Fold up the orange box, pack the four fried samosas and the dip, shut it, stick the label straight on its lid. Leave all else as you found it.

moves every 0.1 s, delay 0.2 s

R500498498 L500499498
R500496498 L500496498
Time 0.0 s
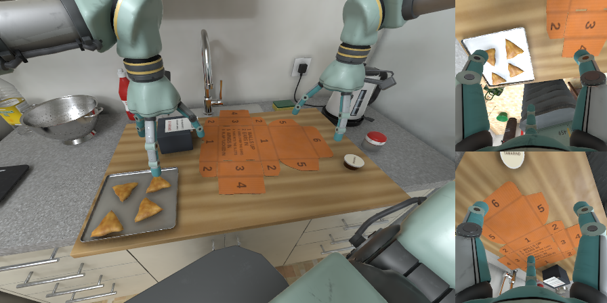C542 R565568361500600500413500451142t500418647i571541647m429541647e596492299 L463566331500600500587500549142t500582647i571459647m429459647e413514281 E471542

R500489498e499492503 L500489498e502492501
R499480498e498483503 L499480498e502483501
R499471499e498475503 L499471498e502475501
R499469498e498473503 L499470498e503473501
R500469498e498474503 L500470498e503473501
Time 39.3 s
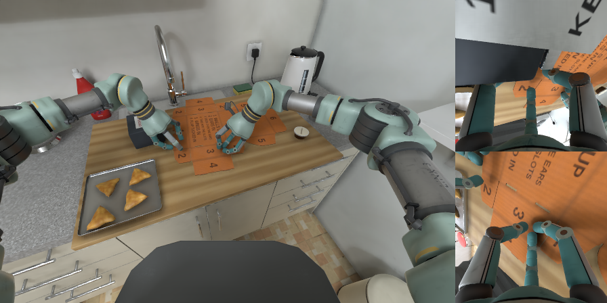C547 R494619367446584493583555511009t500486647i511506646m491507645e576560322 L450617370541591506534479592041t500530647i523487646m474485647e388558308 E500547

Rm491511505 L509500502i504498501
Ri508510504m490511505 L508501501
Rm489511506
Ri508510504 L505501500
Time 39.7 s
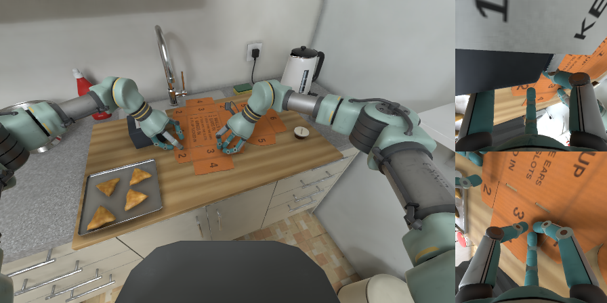C547 R494619367446584493583555512010t500486647i511506646m491507645e576561323 L451617371546589507532476592043t500530647i525485646m474485647e387560307 E500547

Ri508511504m488510506 L504499500
Rm487510506 L504497500500501498500
Ri509511504 L503495500i500502500
Rm486510506 L503496500500500498500i498503500
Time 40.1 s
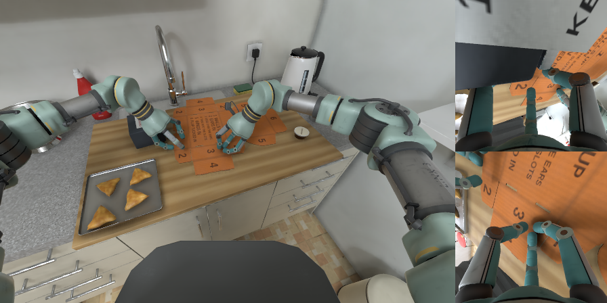C547 R494619367446584493583555512010t500486647i511506646m491508645e576561323 L452616371546589507532477592045t500530647i527483647m474485647e388560308 E500547

L502497500i497504499
Rm485511507 Li495505499
Ri510511505
Li493506498
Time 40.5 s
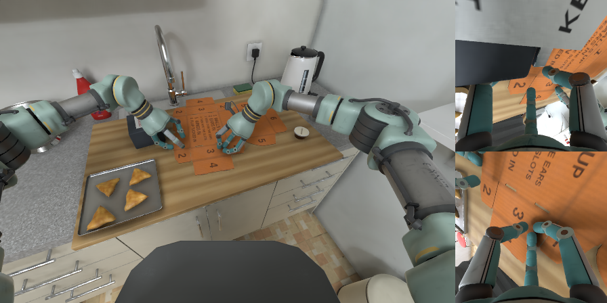C547 R494619367446584493583555512010t500486647i511506646m490507646e576560322 L453615371547588506532476592047t500530647i530482648m474485647e388560307 E500547

Ri510512505m484511507 L502498500i493506498
L502496500501500498500i492506498
Rm483511507 L502494500501500496500i492506497
L502493500501500494500i491506497
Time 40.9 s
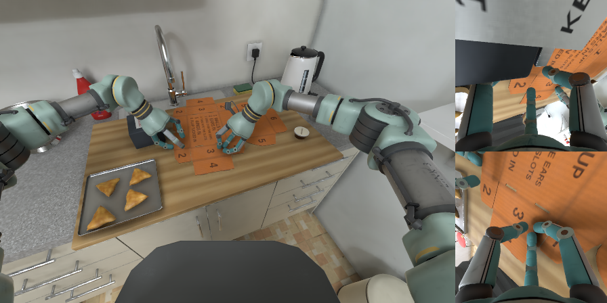C547 R494619367446584493583555512010t500486647i511507646m490507646e576560322 L452615371547588506532476592046t500530647i530483648m474485647e387560307 E500547

Ri511511505m482511507 L502493500501501494500i490507497
hold
Li489506497
Rm481510507 L504497499500500499500
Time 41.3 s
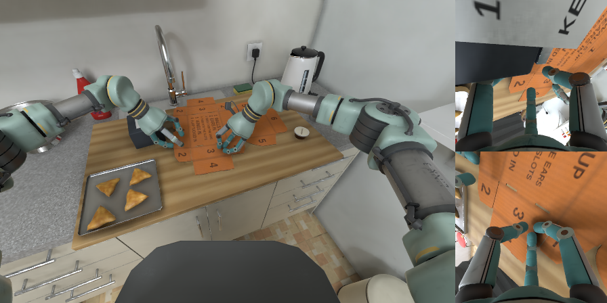C547 R494618367446584493583555512011t500486647i511507646m490507646e576560322 L452614371553585507530473591045t500530647i529484647m474485647e386560306 E500547

L504498499i489506496
Ri512511506m481511507 Li489506496
Rm481511507 Li488506496
hold
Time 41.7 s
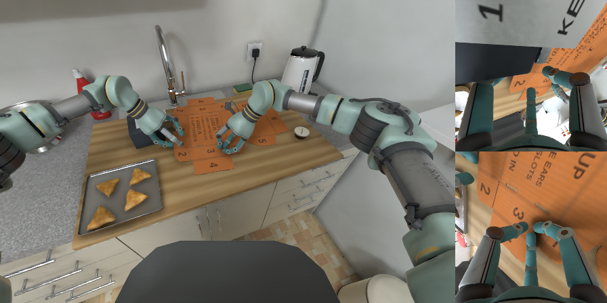C547 R494619367446584493583555512011t500486647i511507646m488506646e576560322 L452613371553584507530473592045t500530647i528485647m474485647e386561305 E500547

Rm482512506 Li488505496
Ri513511506m483513506 L504497500501501497500
Rm484513505 L503494501501502494500i487504496
Rm485513505 L503492502501502492500
Rm486513505 L504490501501501491500
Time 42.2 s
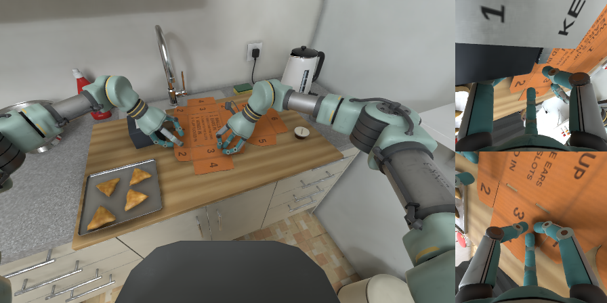C547 R494618367446584493583555512013t500486647i511507646m485506647e576560322 L452613371554584508530473591044t500530647i528486646m474485647e385561305 E500547

Ri514510506m487514505 L506490500501501492500
L508489500501501493500
Rm488514505 L510489500501501494500i489506497
Ri515509506m489514505 L512489501500501495500
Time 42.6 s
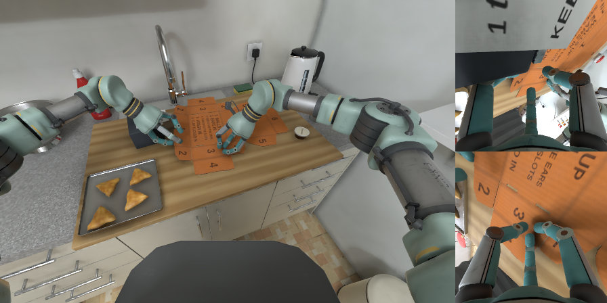C547 R494618367446584493583555512013t500486647i511508646m485506647e577560322 L452610372561579508528469591043t500530647i526485646m474485647e384562304 E500547

L511493500500501496500i491504499
Rm490514505 L509496500i495502500
L506499499500500499500i498500501
Ri516509505m491515504 Li502498502
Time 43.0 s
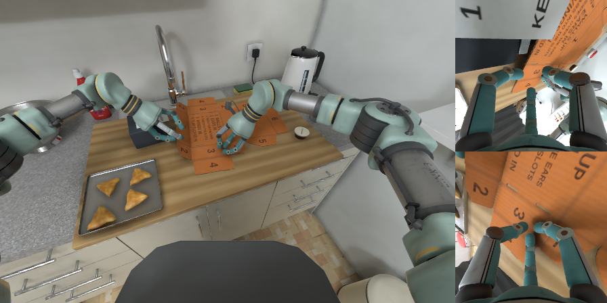C547 R494618367446584493583555512013t500486647i511508647m485506647e577560322 L454607372565575508527467590037t500530647i518489644m474485647e384563304 E500547

Li504496503
Rm492515504 Li506495504
L506499500500501501500i507494504
Rm492515504 L509497501499501503500i508494504
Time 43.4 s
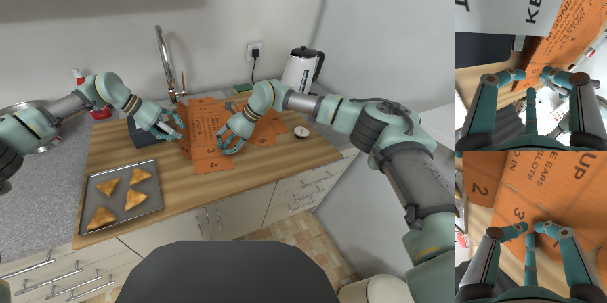C547 R494618367446584493583555511014t500486647i512508646m486506647e576560322 L454606372566575508527466590036t500530647i517491644m474485647e384563304 E500547

Ri513509505 L515494502499500506500i507494503
Ri512508505m492515504 L519493503498500508500i506495502
Rm493514504 L524493503498497510500
Ri511508505 L527494505498493510500
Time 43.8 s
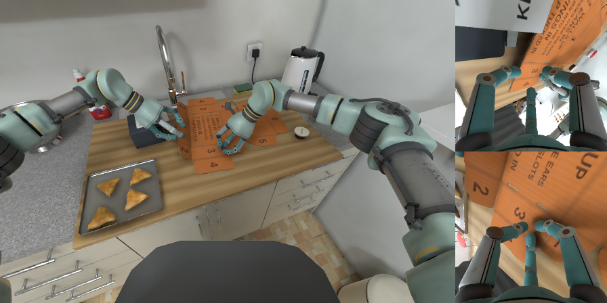C547 R494618367446584493583555511015t500486647i514508647m486507647e577560323 L455605373563577508528468590043t500530647i525485647m474485647e386561306 E500547

Ri511508506 L532497506498489510500i499501501
Rm494514504 L536502508497486510500i498501501
Ri510508506 L537511509497484509500i500501502
Ri510508505 L535519509497483508500
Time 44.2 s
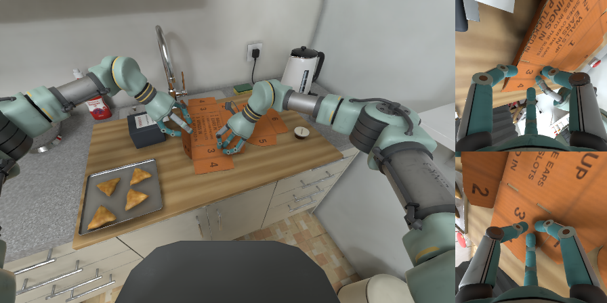C547 R494618368446584493583555511015t500486647i514508647m486507647e576560323 L462601375552585511524473593045t500530647i527483646m474485647e392554311 E500547

Rm495514504 L529522508498484506500i506497503
Ri509509505 L521522506499485503500i510496504e521505511
Rm496515504 L513518505499489501500i513495504
Ri508510504 L507512502500493500500i512495503
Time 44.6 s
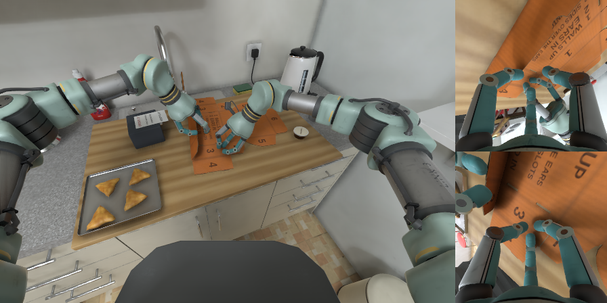C547 R493618367445583493583555511014t500486647i514506647m486507647e575560323 L474606378540590517508478597038t500530647i518488645m474485647e401553317 E500547

Li512495504
Li513495504
Ri506509503m496513504 Li514494505
Ri505509503m496512504 Li514494505
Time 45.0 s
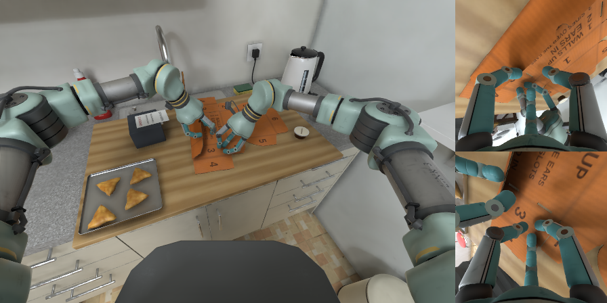C547 R494618368446584494583555512015t500486647i515507648m487509647e576560323 L477608380537591521498478598040t500530647i522487645m474485647e405553319 E500547

Rm496512503 L500497501499503502500i515493505
Ri504509502 L495480500498507505500i515493505
Ri503509502m496512503 L486463500497511507500i514493504
Ri502510502 L475452500497514508500i506497502
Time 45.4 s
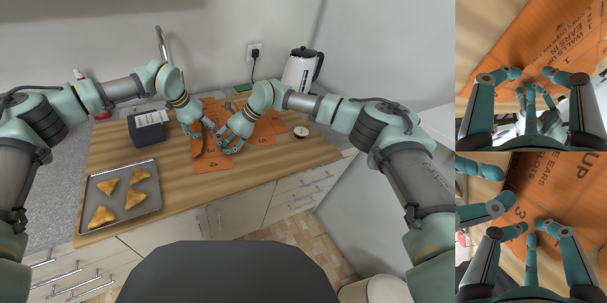C547 R494618368446584493583555512015t500486647i515507648m488508647e576560323 L477608380536591520499479598042t500530647i525486646m474485647e405552319 E500547

L464465503497515509500i499500500
Ri502511502 L458489507497514509500i492504498
Ri501511502 L460509509497512508500i489505497
Ri500511502m497512504 L467516509497509506500i491504497
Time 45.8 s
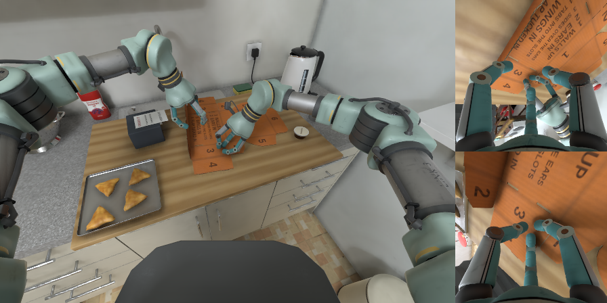C547 R493618367445583493583555512014t500486647i515506647m487507647e576560322 L469594379529595511516483597052t500530647i538479650m474485647e406540318 E500547

L479513506498506504500i494503498
Ri499511502m498512504
hold
Ri498511501
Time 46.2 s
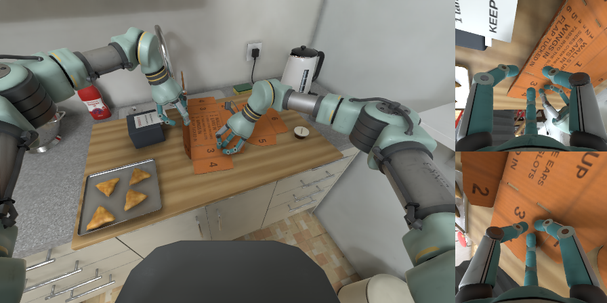C547 R494618367446584493583555512014t500486647i515506647m487507647e576560322 L456599382523597505529489595044t500530647i527484647m474485647e407540318 E500547

Rm498512503 L500499500
Ri497511501 Lt500498500i499500500m501501500
R507500500496511498500 L500505501500500502500t500489500i492505500m509505500
R516487501490525496500 L500513502500501505500t500495498i495503498m506503498
R530476503485537495500m499511503 L501519501500501505500t500498500i499500500m501500500
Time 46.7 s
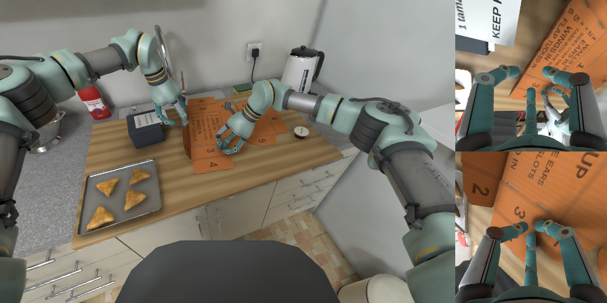C547 R494618367446584493583555512014t500486647i514507647m487507647e576560322 L455599382522597504530489595043t500530647i526485646m474485647e407540319 E500547

R540471504483542495500i500503501m499507501 L504519500t500496500i496502500m504502500
R545471503483543494500i501493499m501493498 L504517498500500502500t500497501i498501501m502502501
R546474501483543494500i501491498m502489497 L504515497t500495500
R546475499483543494500i501492498 L502512498i496502500m503502500
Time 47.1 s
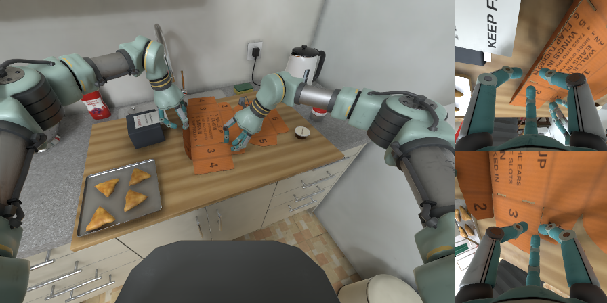C547 R502612368449586500582549471023t500486647i511517648m486519650e584554319 L456605382517598504532491594032t500524647i522487646m479488646e409542318 E500547

R546478498483543494500i500496499 L501508499t500490496i488507495m512507494
R535483497487532496500m501498499 Lt500499500i499500500m501500500
R519491498493517498500 Lt500501501i500500501m499499501
R506497498497506499500
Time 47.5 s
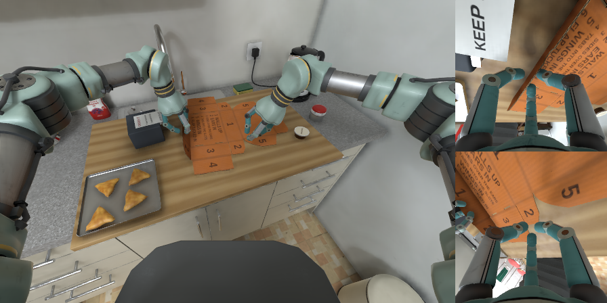C547 R519603369457590507556532424013t500485647i512508646m488508647e594546314 L456610383516599504532491594020t500518646i516491646m484491646e410545320 E500547

Re495498503 L500499498
Lt500501500
hold
Lt500498500i498501500m502501500
